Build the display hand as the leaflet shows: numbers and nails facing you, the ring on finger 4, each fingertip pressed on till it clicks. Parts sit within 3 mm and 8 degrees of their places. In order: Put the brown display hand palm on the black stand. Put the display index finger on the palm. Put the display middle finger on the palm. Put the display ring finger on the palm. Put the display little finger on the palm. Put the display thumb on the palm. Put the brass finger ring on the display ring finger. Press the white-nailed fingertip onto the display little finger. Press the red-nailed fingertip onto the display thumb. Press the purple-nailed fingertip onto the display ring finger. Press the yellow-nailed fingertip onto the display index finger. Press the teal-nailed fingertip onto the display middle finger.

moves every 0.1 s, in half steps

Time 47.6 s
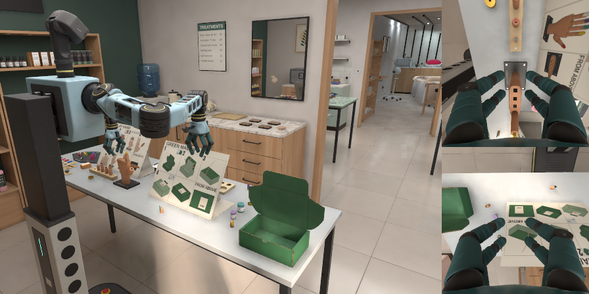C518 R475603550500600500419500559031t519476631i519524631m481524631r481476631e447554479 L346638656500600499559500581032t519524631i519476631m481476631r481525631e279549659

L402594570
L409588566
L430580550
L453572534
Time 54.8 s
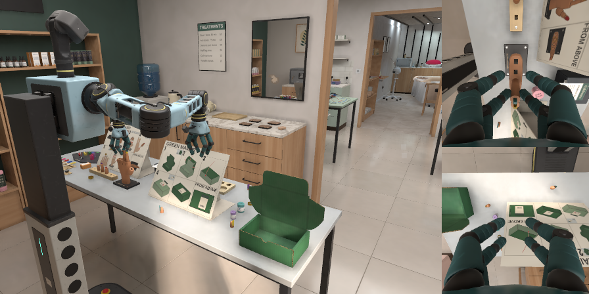C518 R475603550500600500419500559031t519476631i519524631m481524631r481476631e447554479 L361632645500600499560501580032t519524631i519476631m481486634r481514633e291549662

L497500499m500510497r500490497
L497498499m500503499r500497499
L497492499t500501500i500499500m500499500r500501500
L497482499t500504500i500496500m500497500r500503500
L496458500m500496499r500504499
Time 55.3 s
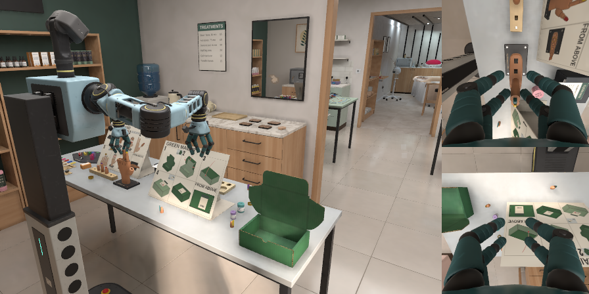C518 R475603550500600500419500559031t519476631i519524631m481524631r481476631e447554479 L361630645499600499560501580036t519526631i519474631m481483634r481517634e291549662

L490442506t500501500i500499500e483470499
L462452526t500497500i500503500m500490498r500510498
L432482549m500492498r500508498
L407524567500500500500m500495499r500505499
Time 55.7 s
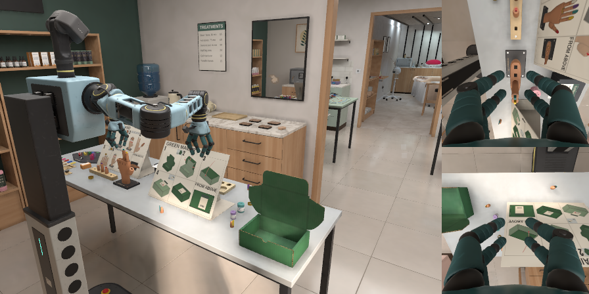C518 R475603549500600500419500559031t519476631i519524631m481524631r481476631e447554479 L354624650500600499560501580033t519524631i519475631m481475632r481525632e283545660

L395560577m500499499r500501499
L388582578
L389588580r500499500
L391588579
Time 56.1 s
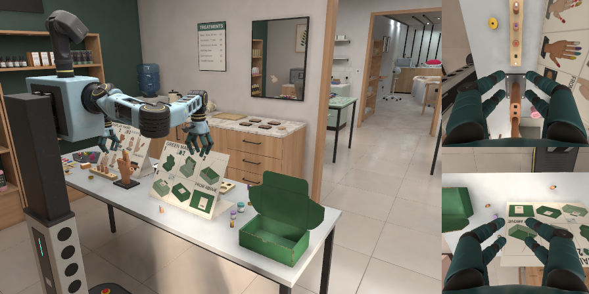C518 R475603550500600500419500559031t519476631i519524631m481524631r481476631e447554479 L335637664500600499560501580032t519524631i519476631m481475631r481525631e268549654

L392588576503498501500
L393586575m500501500e473506483
L402582570e484506489
L426574555
